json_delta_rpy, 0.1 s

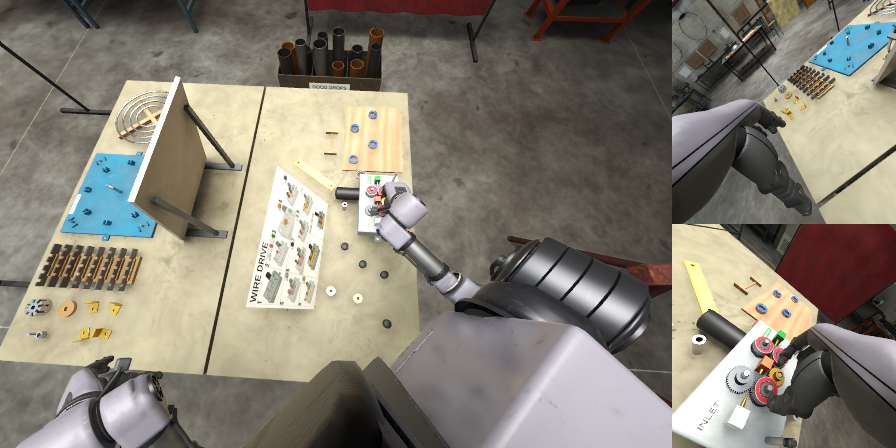R 322 -375 122, 0 0 -100, 71 -70 0, 28, tips 14 16 124, 23 76 126, 5 43 73, -11 40 65, -27 38 59. L 380 394 288, 0 0 -100, -78 -63 0, 96, tips 15 12 123, 26 -105 124, 5 -106 125, -16 -106 122, -40 -102 103. Base. Camera 199 -34 842, 24 -21 -95, -66 -75 0

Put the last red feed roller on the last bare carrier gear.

{"right": {"position": {"x": 8.2, "y": -3.1, "z": 6.4}, "rotation": {"roll": 0.0, "pitch": 0.0, "yaw": 4.3}, "grip": 0.30}}
